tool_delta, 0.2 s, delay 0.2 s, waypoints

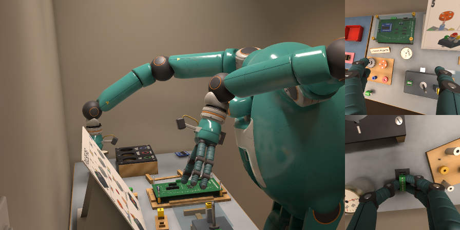R -314 574 2011, 0 100 0, 8 0 -100, 7, tips 0 -12 145, 12 12 146, -12 12 146. L 20 399 1285, -39 87 -30, -21 23 95, 126, tips 0 75 145, 12 -74 147, -12 -74 147. Base. Camera 600, -1 18 98, 100 7 0

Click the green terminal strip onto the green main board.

R507506457501494481493t500511495i500492497m500492497 L500500500499501500500 B499500500
